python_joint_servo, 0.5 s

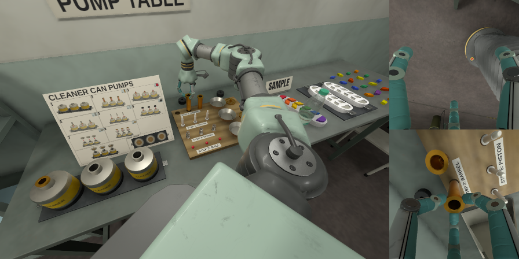R joints 93 61 -97 60 -119 104 49, 528 -553 112, 0 0 -100, -13 99 0, 31, tips 0 -23 146, 20 12 146, -20 12 146. L joints 98 84 -82 135 -122 125 -63, 302 382 188, 0 0 -100, 33 -95 0, 142, tips 0 82 147, 71 -41 147, -71 -41 147. Torso joints 447. Base. Head -50 48. Camera 76 -62 568, 43 -51 -74, -77 -64 0
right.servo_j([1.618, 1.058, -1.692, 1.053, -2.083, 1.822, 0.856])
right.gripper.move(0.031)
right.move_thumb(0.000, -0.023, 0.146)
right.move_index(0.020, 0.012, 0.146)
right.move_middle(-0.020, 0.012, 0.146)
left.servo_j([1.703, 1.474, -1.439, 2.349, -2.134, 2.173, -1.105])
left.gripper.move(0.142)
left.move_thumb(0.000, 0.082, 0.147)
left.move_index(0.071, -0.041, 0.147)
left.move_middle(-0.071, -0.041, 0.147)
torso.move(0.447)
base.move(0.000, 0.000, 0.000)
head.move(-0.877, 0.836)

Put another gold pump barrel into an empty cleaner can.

right.servo_j([1.867, 1.119, -1.737, 1.407, -2.165, 2.077, 1.017])
right.gripper.move(0.016)
right.move_thumb(0.000, -0.009, 0.140)
right.move_index(0.003, 0.001, 0.137)
right.move_middle(-0.003, 0.003, 0.137)
